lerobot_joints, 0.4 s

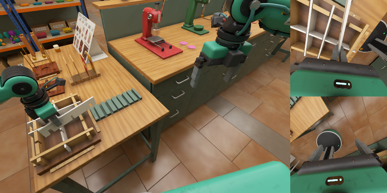R joints 134 65 -107 127 -62 97 -119, 405 -295 306, 0 0 -100, 0 -100 0, 110. L joints 89 58 -88 121 90 -90 8, 490 257 127, 0 -2 -100, -81 -58 1, 5. Torso joints 575. Base. Camera 133 -18 568, 68 -15 -72, -22 -98 0
{"right_j1.pos": 133.7, "right_j2.pos": 65.4, "right_j3.pos": -107.4, "right_j4.pos": 127.1, "right_j5.pos": -62.3, "right_j6.pos": 97.5, "right_j7.pos": -119.2, "right_grip.pos": 100, "left_j1.pos": 88.5, "left_j2.pos": 58.2, "left_j3.pos": -88.0, "left_j4.pos": 120.8, "left_j5.pos": 89.8, "left_j6.pos": -90.1, "left_j7.pos": 8.0, "left_grip.pos": 5, "t1.pos": 575.3, "forward.pos": 0.0, "left.pos": 0.0, "turn_left.pos": 0.0}

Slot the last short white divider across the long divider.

{"right_j1.pos": 133.7, "right_j2.pos": 65.3, "right_j3.pos": -107.5, "right_j4.pos": 127.0, "right_j5.pos": -62.4, "right_j6.pos": 97.5, "right_j7.pos": -119.3, "right_grip.pos": 100, "left_j1.pos": 87.4, "left_j2.pos": 67.3, "left_j3.pos": -87.3, "left_j4.pos": 123.7, "left_j5.pos": 89.7, "left_j6.pos": -90.1, "left_j7.pos": -10.4, "left_grip.pos": 0, "t1.pos": 575.3, "forward.pos": -0.1, "left.pos": 0.0, "turn_left.pos": 0.0}
